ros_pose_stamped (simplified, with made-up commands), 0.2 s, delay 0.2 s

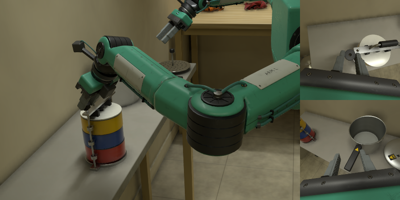R 526 -354 253, 69 33 -64, 42 -91 -1, 49. L 674 211 236, 53 -32 -79, -50 -86 1, 26. Base. Camera 327 1273 704, 15 -91 -39, -99 -13 -7
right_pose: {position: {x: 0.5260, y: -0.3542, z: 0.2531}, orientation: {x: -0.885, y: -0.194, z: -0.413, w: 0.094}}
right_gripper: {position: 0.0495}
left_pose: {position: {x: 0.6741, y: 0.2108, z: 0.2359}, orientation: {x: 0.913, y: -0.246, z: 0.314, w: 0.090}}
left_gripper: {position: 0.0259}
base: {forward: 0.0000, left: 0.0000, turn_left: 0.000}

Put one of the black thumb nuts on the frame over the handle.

right_pose: {position: {x: 0.5258, y: -0.3543, z: 0.2531}, orientation: {x: -0.885, y: -0.194, z: -0.413, w: 0.095}}
left_pose: {position: {x: 0.6753, y: 0.2011, z: 0.2342}, orientation: {x: 0.913, y: -0.246, z: 0.313, w: 0.091}}
left_gripper: {position: 0.0201}
base: {forward: -0.0001, left: -0.0001, turn_left: 0.000}
